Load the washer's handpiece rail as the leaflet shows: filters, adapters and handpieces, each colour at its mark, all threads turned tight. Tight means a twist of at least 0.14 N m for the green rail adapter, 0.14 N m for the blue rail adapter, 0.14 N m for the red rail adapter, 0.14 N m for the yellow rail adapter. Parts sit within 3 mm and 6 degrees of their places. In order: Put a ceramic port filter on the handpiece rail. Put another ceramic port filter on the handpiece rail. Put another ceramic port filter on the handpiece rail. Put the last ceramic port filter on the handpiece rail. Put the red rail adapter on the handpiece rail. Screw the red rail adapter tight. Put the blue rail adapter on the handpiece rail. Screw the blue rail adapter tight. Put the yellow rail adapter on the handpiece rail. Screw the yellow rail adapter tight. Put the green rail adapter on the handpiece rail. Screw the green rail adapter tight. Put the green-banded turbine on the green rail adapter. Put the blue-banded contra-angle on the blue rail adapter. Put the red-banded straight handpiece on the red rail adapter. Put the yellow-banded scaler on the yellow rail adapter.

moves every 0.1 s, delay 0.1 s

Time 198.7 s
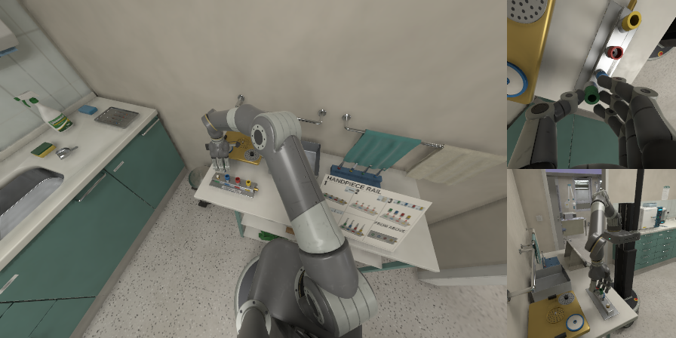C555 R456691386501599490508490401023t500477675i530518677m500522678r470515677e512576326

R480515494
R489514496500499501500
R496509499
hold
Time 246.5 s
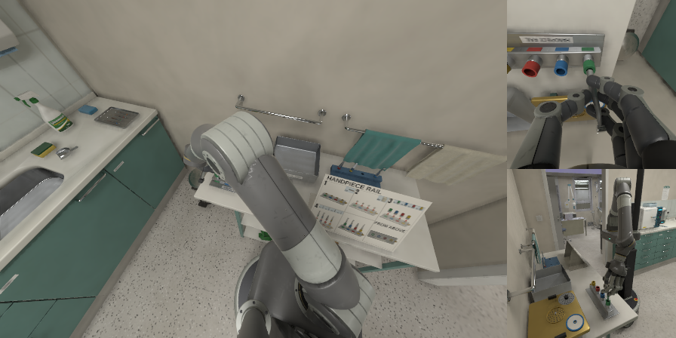C555 R448688383502589546405487529007t500489674i530500675m500519679r470501675e493557298

R503504502501500502500
R501503501501500501500
R500503500502500500500
R500504498504500499500
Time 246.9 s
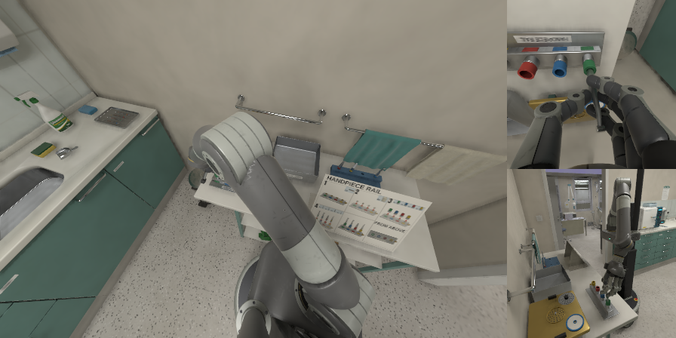C555 R449689384500588547406484529007t500489674i530500675m500519679r470501675e493557298

R499504496505501498500
R498504495505501498500
R498504495505501499500
R499504496505501499500
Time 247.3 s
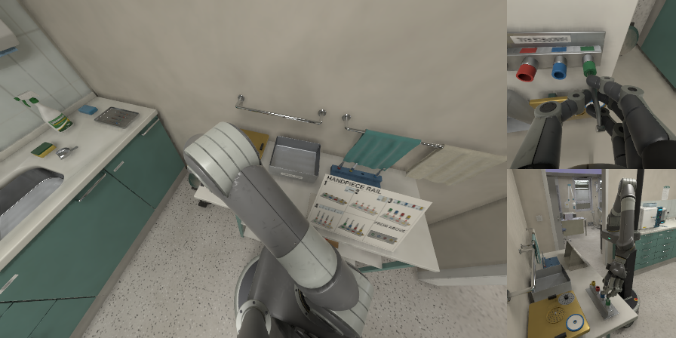C555 R448691383502585553406484529007t500489674i530500675m500519679r470501675e484559291

R499504497505501498500
R500505497
R500505499
R500504500501500500500
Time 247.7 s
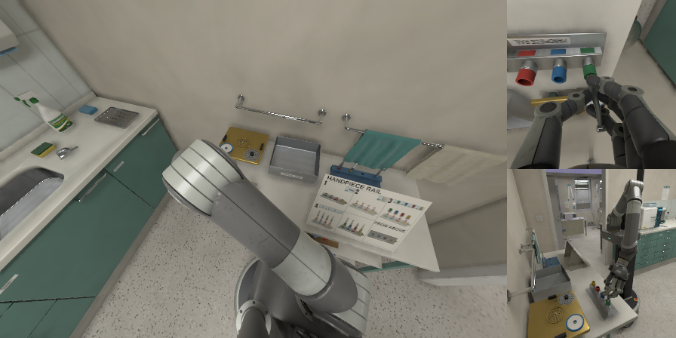C555 R448693381504582557406484530007t500489674i530500675m500519679r470501675e479562286

hold
R500501499
hold
hold
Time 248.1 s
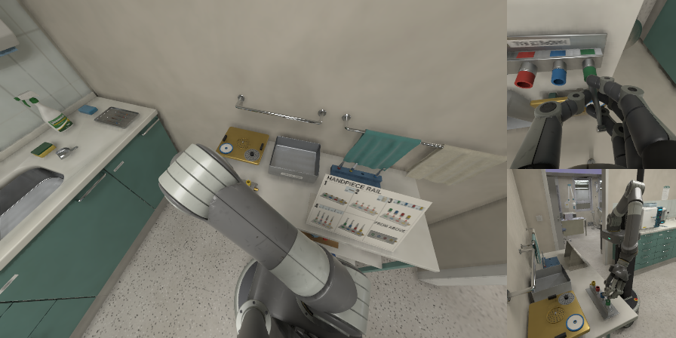C555 R448694381504581558406484529007t500489674i530500675m500519679r470501675e478563286

R500500500t500506497m500492497
R500501500t500502499m500497499
R499501500t500499500i500501500m500501500r500501500
Rt500498500i500502500m500502500r500502500
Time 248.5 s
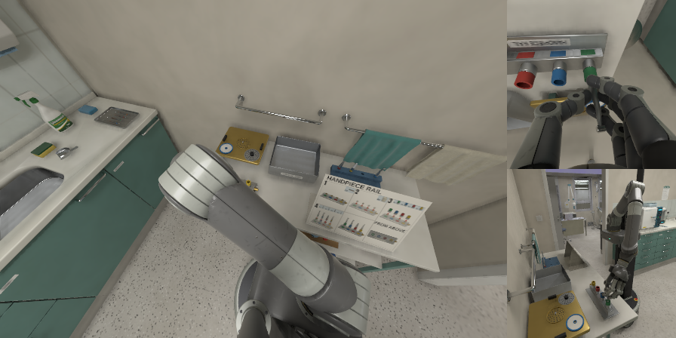C555 R448695381504581558406484529009t500488675i530500675m500520679r470501675e478563286

R498500500t500497500i500504500m500503500r500504500
R498499500t500496500i500505500m500504500r500505500
R498491495t500487501i500518502m500509500r500518502
R496481488t500484501i500519502m500506499r500518502
